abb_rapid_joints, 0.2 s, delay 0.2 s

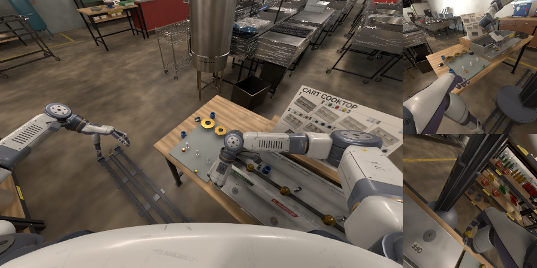R joints 65 38 -96 110 101 -69 -85, 319 -81 923, 0 0 -100, -86 51 0, 3, tips 16 34 124, 16 60 125, 6 45 63, -10 43 56, -22 42 51. L joints 38 67 -43 77 119 -87 -52, 443 392 1011, -44 -24 -87, -47 88 0, 96, tips 15 12 123, 21 -106 124, 4 -106 125, -13 -107 122, -28 -104 102. Torso joints 820. Base. Head 0 52. Camera 127 2 1525, 62 0 -79, 0 -100 0
T_ROB_R: MoveAbsJ [64.8,38.1,-96.4,109.7,101.2,-69.4,-85.1], vmax, fine, tool0;
T_ROB_R: g_MoveTo 3.2;
T_ROB_R: Set_thumb [15.7,34.1,124.1];
T_ROB_R: Set_index [16.2,59.9,125.3];
T_ROB_R: Set_middle [6.4,44.6,62.8];
T_ROB_R: Set_ring [-9.8,42.7,55.6];
T_ROB_R: Set_little [-21.6,41.6,50.7];
T_ROB_L: MoveAbsJ [37.9,66.8,-42.6,77.0,119.0,-87.3,-52.5], vmax, fine, tool0;
T_ROB_L: g_MoveTo 96.0;
T_ROB_L: Set_thumb [15.1,12.0,123.1];
T_ROB_L: Set_index [21.1,-105.7,124.2];
T_ROB_L: Set_middle [4.0,-106.2,125.3];
T_ROB_L: Set_ring [-12.5,-106.9,121.6];
T_ROB_L: Set_little [-28.1,-104.4,102.2];
Set_torso [820.5];
Set_base [0.0,0.0,0.0];
Set_head [-0.1,52.0];

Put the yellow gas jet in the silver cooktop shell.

T_ROB_R: MoveAbsJ [64.8,38.2,-96.4,109.8,101.2,-69.4,-85.1], vmax, fine, tool0;
T_ROB_R: g_MoveTo 0.0;
T_ROB_R: Set_thumb [17.9,50.3,118.9];
T_ROB_R: Set_index [17.9,44.4,119.4];
T_ROB_R: Set_middle [6.4,44.7,62.8];
T_ROB_R: Set_ring [-9.9,43.0,55.3];
T_ROB_R: Set_little [-21.2,41.6,50.7];
T_ROB_L: MoveAbsJ [37.8,67.0,-42.6,77.3,119.0,-87.1,-52.4], vmax, fine, tool0;
Set_base [-73.6,-87.7,-10.6];
